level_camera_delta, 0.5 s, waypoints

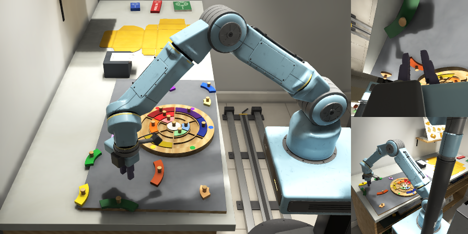R -129 764 787, 0 100 0, -72 0 70, 21. Base. Camera 859, 0 58 81, 100 0 0

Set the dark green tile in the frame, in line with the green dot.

R477523457500474501500 B500500500
